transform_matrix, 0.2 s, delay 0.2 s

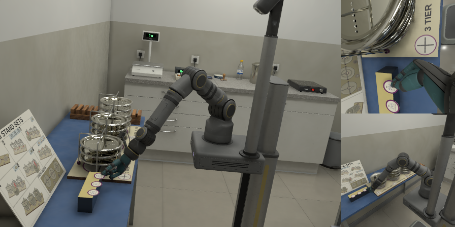R 538 334 883, 78 56 -27, -9 -33 -94, 0, tips 13 34 105, 14 43 105, 5 37 59. Base. Camera 351 1530 1511, -4 -96 -29, -99 1 10
matrix: 0.615 -0.095 0.783 0.538 -0.762 -0.326 0.559 0.334 0.202 -0.941 -0.273 0.883; gripper: 0.000; thumb: 0.013 0.034 0.105; index: 0.014 0.043 0.105; middle: 0.005 0.037 0.059
base: 0.000 0.000 0.000

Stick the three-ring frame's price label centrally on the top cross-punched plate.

matrix: 0.616 -0.097 0.782 0.539 -0.758 -0.344 0.554 0.334 0.215 -0.934 -0.285 0.889; thumb: 0.013 0.043 0.102; index: 0.015 0.035 0.102; middle: 0.005 0.037 0.055
